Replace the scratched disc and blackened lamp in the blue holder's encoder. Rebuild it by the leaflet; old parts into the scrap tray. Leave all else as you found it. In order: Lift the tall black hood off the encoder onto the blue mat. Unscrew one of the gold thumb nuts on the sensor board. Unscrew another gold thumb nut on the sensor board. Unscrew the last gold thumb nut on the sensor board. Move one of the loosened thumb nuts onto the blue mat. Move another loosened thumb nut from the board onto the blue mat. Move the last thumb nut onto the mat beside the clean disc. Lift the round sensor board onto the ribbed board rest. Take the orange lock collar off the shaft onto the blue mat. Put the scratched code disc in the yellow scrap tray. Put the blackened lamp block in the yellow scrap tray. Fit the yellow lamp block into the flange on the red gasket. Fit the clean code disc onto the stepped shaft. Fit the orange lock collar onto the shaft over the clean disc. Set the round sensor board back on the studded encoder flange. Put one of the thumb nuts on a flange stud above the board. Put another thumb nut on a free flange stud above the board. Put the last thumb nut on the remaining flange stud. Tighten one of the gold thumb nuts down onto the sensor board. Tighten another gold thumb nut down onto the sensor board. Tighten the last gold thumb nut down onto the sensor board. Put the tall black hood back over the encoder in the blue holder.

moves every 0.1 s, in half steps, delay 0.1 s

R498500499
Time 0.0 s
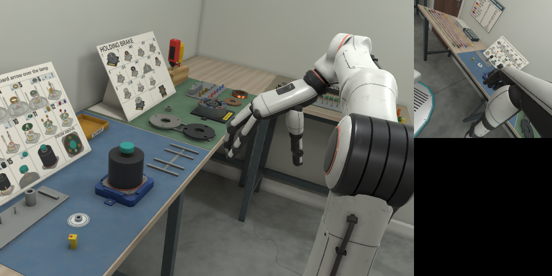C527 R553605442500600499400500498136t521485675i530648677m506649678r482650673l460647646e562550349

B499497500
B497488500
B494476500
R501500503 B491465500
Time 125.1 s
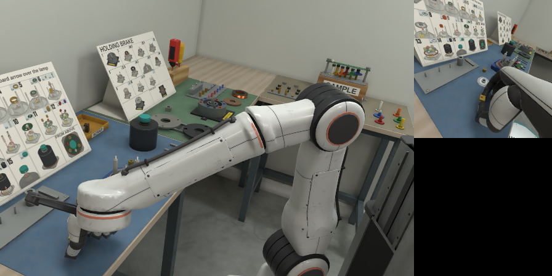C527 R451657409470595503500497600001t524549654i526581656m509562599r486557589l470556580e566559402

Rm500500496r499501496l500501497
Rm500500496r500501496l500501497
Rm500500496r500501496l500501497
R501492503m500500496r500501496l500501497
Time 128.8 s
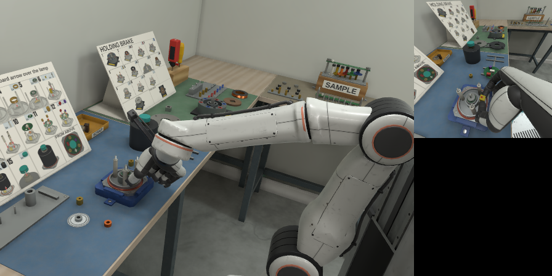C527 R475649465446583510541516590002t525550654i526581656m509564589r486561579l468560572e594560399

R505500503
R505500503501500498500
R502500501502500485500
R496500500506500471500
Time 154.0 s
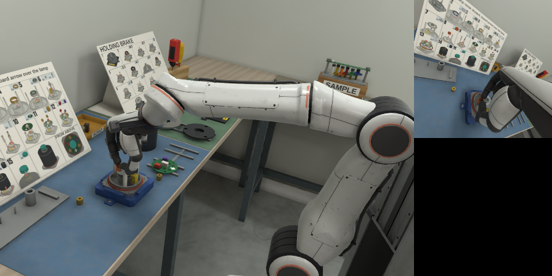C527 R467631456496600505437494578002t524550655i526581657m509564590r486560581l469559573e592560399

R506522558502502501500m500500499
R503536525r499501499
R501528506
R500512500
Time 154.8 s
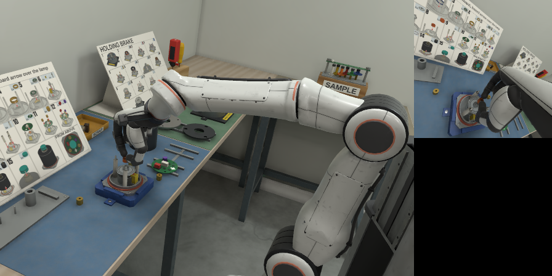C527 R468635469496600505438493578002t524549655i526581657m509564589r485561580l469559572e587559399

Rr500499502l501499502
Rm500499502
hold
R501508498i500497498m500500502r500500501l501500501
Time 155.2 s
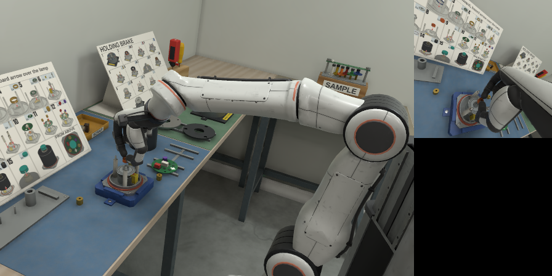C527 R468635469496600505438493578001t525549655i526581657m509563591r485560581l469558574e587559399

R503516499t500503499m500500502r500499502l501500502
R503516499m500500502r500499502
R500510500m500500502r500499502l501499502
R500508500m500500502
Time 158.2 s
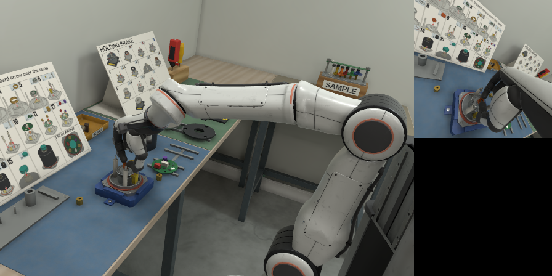C527 R468640469496600505438493578001t523550656i526581657m509564589r485561580l469560572e587559399

hold
R499500497t503516492i502484491
R499502497t501506497i500494497l500499500
Rt500499500i499500500l500500501
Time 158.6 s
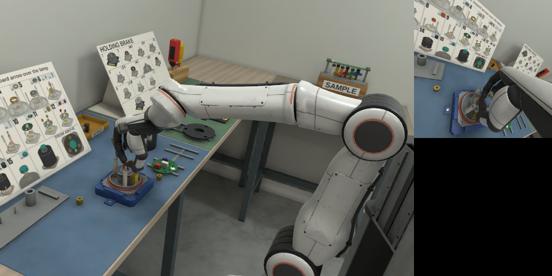C527 R468640469496600505438493578001t523550656i528581657m509564589r485561580l469560572e587559399

Rt500498500i499502500l500501500
Rt501497500l501500500
Rt500497500i500503500l501500500
Rt500495500i499506500m500499502r500499502l501499502
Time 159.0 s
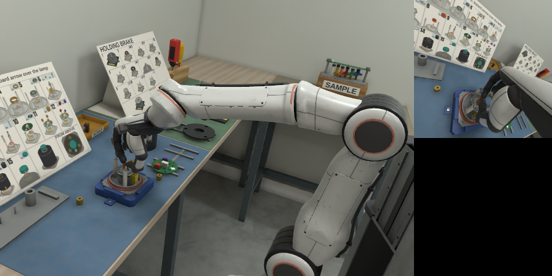C527 R468640468496600505438493578004t523548655i527582657m509564589r485561580l468560572e587559399

Ri498508500m500499508r500500505l501498505
Rt501498500i498505500m500497510r500499506l501497507
Rt501500499i499501500m499499510r501495506l501499504
R502494501m499500508r501496506l501497505
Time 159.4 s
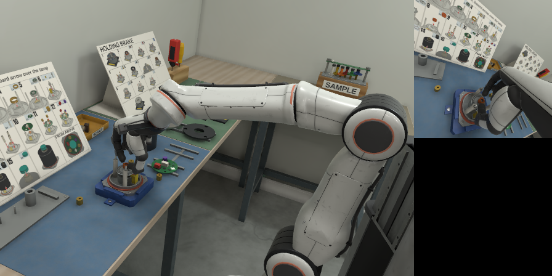C527 R468640468496600505438493578011t523544655i526590657m509562597r485561584l469557577e587559399

R503466502r500498506l501498504
R506438509500498500500t500498500i499502500r500501505l501499504
R522448530500488500500t500497500i499503500m500500501r500500503
R539478550500478500500t500497500m500500501r500500502l500500502
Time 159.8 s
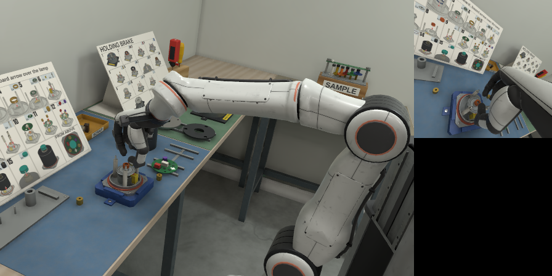C527 R469633469495600505437493578011t524544654i525590657m509562604r486557592l470555583e588559398

R548504563500474500500l500500501
R549520566500476500500
R548532563502476501500
R546534562502476501500
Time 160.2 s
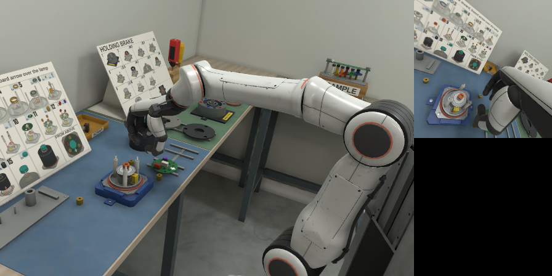C527 R478633481495600504424494565015t524541654i524592657m509562605r486557594l469555584e587560394

R549536561502476501500
R548538560501476498500
R548544560501476498500
R540542553500478500500
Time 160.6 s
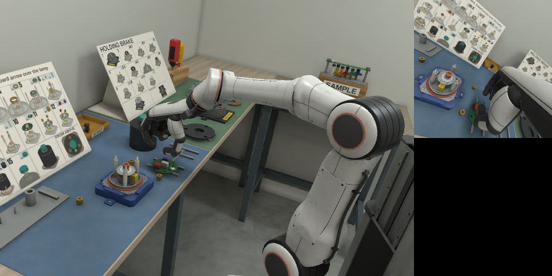C527 R488641495494600503414493550015t524541654i524592657m509562605r486557594l469555585e580559397

R523524531502488501500
hold
hold
R499500497501500498500
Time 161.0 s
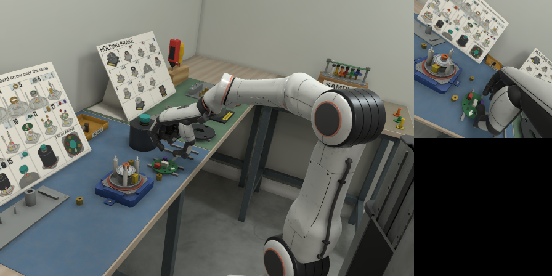C527 R493646502493600502409492541015t524541654i524592657m509562605r486557594l469555585e576558403

hold
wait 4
R501498498
hold
hold
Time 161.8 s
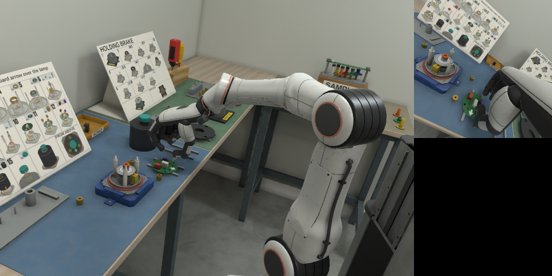C527 R494646502493600503409493541015t524541654i524592657m509562605r486557594l469555585e576558403

R496516500
R491532499500502500500
R491538499
R493534500
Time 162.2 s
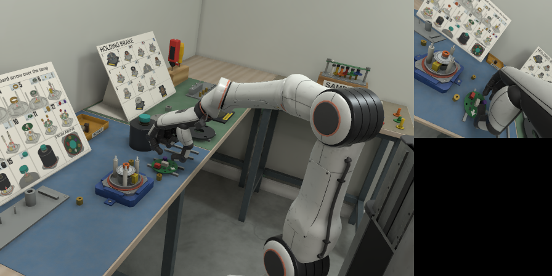C527 R492651502494600503409493542015t524541654i524592657m509562605r486557594l469555585e575558404

R496526500
R498516499
R501512498
R501512498
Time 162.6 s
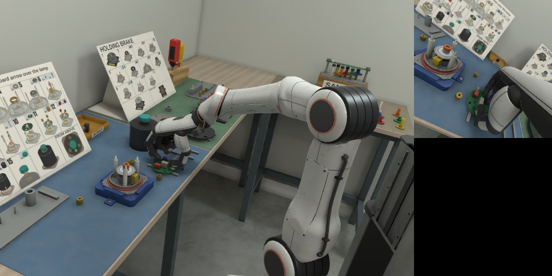C527 R492656502494600503409493542015t524541654i524592657m509562605r486557594l469555585e574558406

R500506500
hold
Rt500504501i500497500
Rt500506500i500495500
Ri500495500
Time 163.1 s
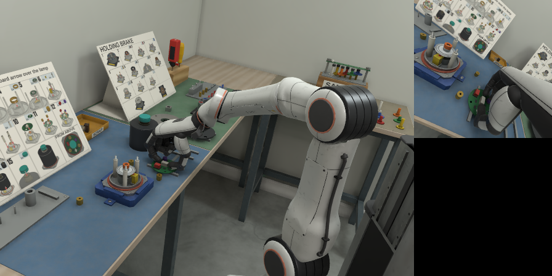C527 R492657502493600503409493542014t524542654i524592657m509562605r486557594l469555585e574558407

Ri501494500
Ri501494499
Rt500497500i500499499
Rt501503498i501495497m500500499r500500498l501501499
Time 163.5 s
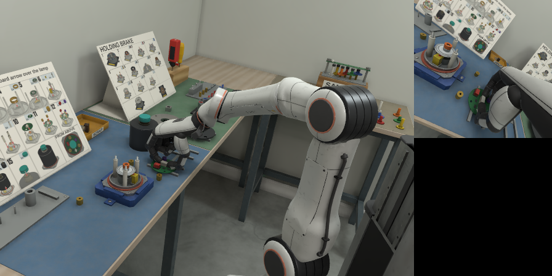C527 R492657502493600503409493542007t524546655i525586657m509561605r486557594l469555585e574558407

Rt501509496i501491495m500500496r500500496l501501496
Rt502513495i502488494m500500495r500500496
Rm500500495r500500496l501501496
Rt501513495i502488495m500500495r500500496l501501496
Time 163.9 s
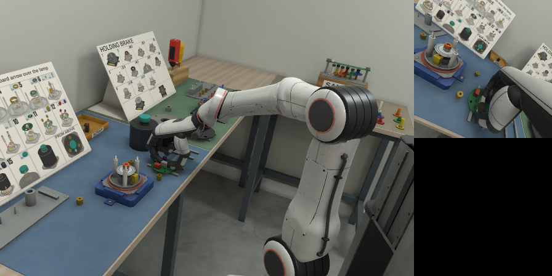C527 R492657502493600503409493542005t524546654i525584656m509561601r486557590l470556581e574558407

Rm500500496r500500496
Rm500500496r500501496l500501497
R499496497t502513495m500500496r500501496l500501497
R498480496m500500496r500501496l500501497
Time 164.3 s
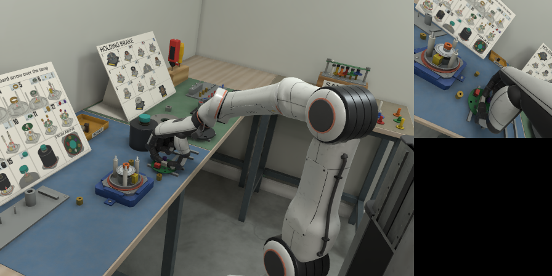C527 R492657502493600503409493542005t524547654i525584656m509561596r486557585l470557577e574558407

R494460491m500501496r499501497l500501497
R478432467
R460412443m500502498r499502498l500501498
R448400428
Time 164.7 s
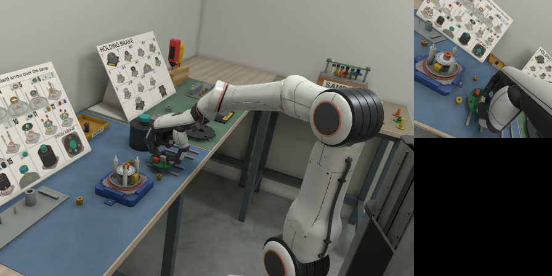C527 R489649499493600503409493542005t524547654i525584656m509562591r486558581l469559573e576558403

R446410424
R439440415498498499500r500502499
R435476411
R442502419
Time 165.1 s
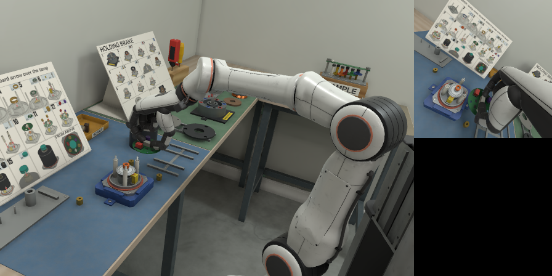C527 R477631482494600504409493542006t524547654i525584656m509564589r486560580l469560572e583559396

R454514434
R474514463
hold
hold
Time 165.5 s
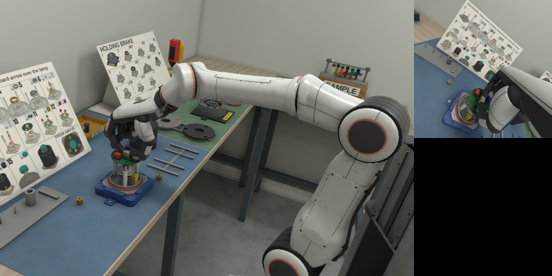C527 R467632468495600504409494541006t524547654i525584656m509564589r486561579l469560572e586559397

hold
hold
hold
R503504499
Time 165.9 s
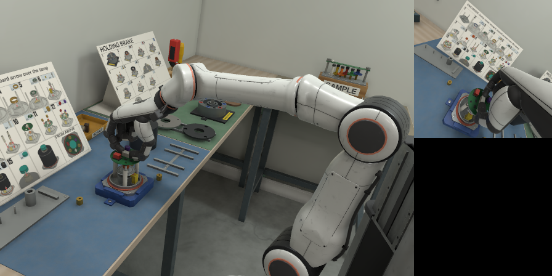C527 R467632468494600503409493541006t524547654i525584656m509564589r486561579l469560572e586559397

R503508499
R502508501
R500508500
R500508500
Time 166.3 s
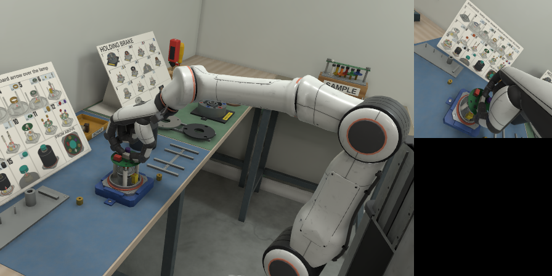C527 R468634468494600503409493541006t524547654i525584656m509564589r486561579l469560572e586559397

R500508500
R500506500t502514494m500500499
R501506498
R503508499
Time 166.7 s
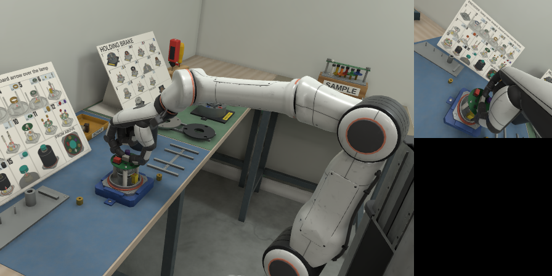C527 R467636468494600503409493541006t524547654i525584656m509564589r486561579l469560572e585559397

R502508501
hold
hold
Rt502510495i502491496
Rt500504499i500497499
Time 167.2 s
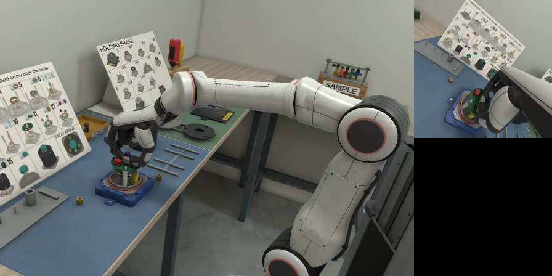C527 R468637468494600503409493541006t525547654i525584656m509564589r486561579l469560572e585559397

Rt500499500i500501500
Rt500499500
Rt500498500i500502500
Rt500498500i500502500
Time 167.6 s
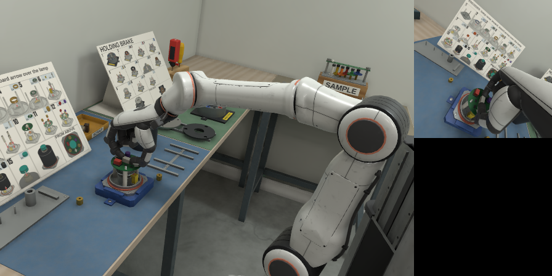C527 R468637469494600503409493541008t525545654i525586656m509564589r486561579l469560572e585559397

Rt500498500i500503500
hold
Rt500500499
Rt500501500i499502501
Rt500499500i499504501
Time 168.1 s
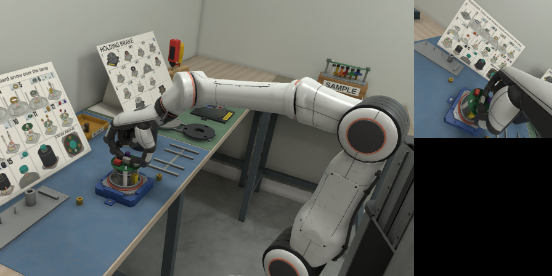C527 R468637469494600503409493541011t524543654i525587655m509564589r486561579l469560572e585559397

R498498499r501500500l499500500
R498494499i499504501
hold
Rm500500501r499500501l501500501
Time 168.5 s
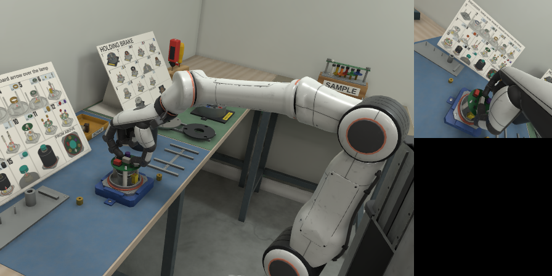C527 R468636468494600503409493541014t524543654i524591656m509564589r487561579l468559572e585559397

Rm500498507r499497504l502497503
R502498501i500499500l502497503
R500494500t500501500m500499515r500497513l501497511
R493470493m500500509r500499507l501499507
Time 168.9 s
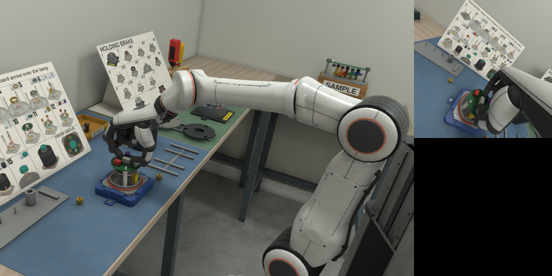C527 R468636468494600503409493541013t524542654i524591657m509562595r486558584l469556575e585559397

R481450481500502500500m500501508
R456462457500506500500r500500503l501500503
R434496436500510500500m500500502r500500503
R426538430500512500500r500500503l500500502
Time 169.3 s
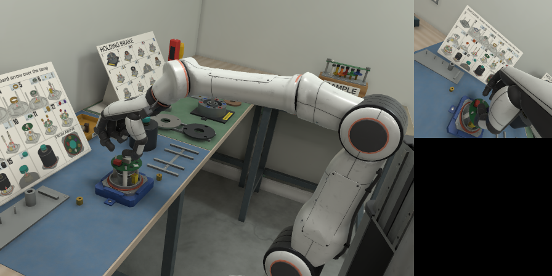C527 R461629462494600503411494544012t524543654i524591657m509562605r486557592l470555583e586559398

R430564435499510502500
R442576445499508502500
R455570455499506502500
R475544473
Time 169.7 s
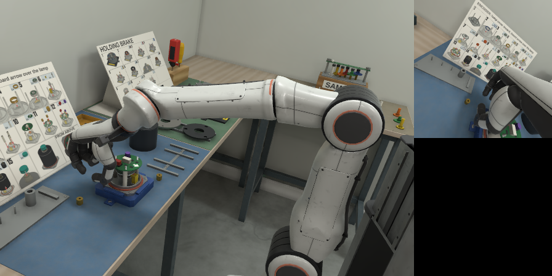C527 R446642449495600504414494551012t524543654i524591657m509562606r486557594l470555584e578558404

hold
hold
hold
R502500501
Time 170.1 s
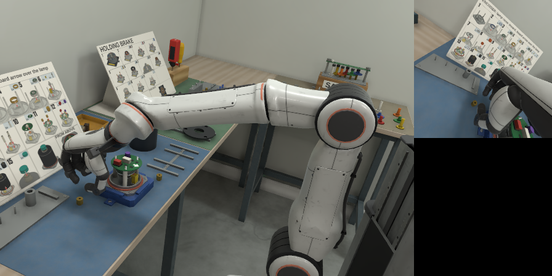C527 R444646447494600503415494551012t524543654i524591657m509562606r486557594l470555584e575558405

hold
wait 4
R501500503
hold
hold
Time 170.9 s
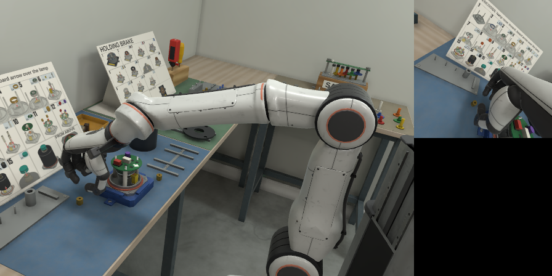C527 R444646447494600503414493551012t524543654i524591657m509562606r486557594l470555584e575558405

hold
R496526500
R488552500
R490546501
R497522501
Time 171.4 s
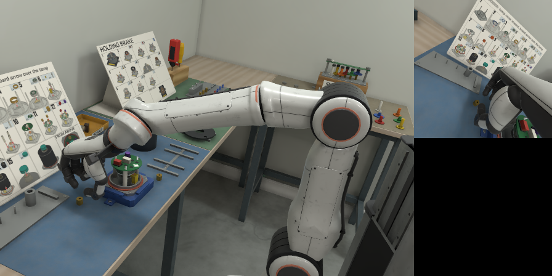C527 R443652447495600503414494551012t524543654i524591657m509562606r486557594l470555584e572558406

R502510501501502503500
R503512499
R503508499500500500500
hold
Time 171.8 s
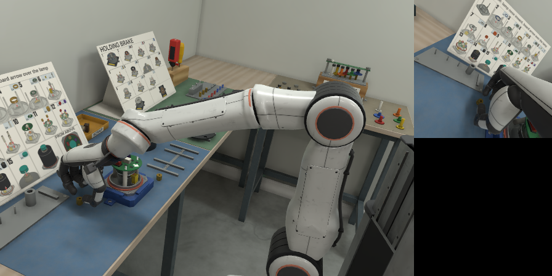C527 R442656447494600503415493552012t524543654i524591657m509562606r486557594l470555584e570558406

hold
R500498500t500502501i500497500
Rt500504500i501495500
Rt500504500i501495500
